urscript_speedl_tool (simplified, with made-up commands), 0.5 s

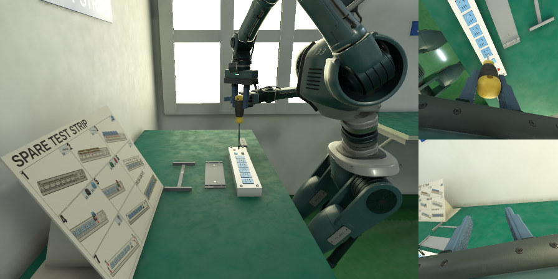R 93 198 1247, -93 6 -35, -35 2 94, 58. L 109 170 968, 0 100 1, -79 -1 62, 32. Base. Camera 402, 0 30 96, 100 0 0

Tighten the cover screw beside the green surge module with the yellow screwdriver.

right: speedl(in_tool([0.000, 0.000, 0.000, 0.00, 0.00, 0.00]), a=5)
right: rq_move(120)
left: speedl(in_tool([0.000, 0.000, 0.000, 0.00, 0.00, 0.00]), a=5)
left: rq_move(255)
set_base([-0.020, -0.111, -0.326])
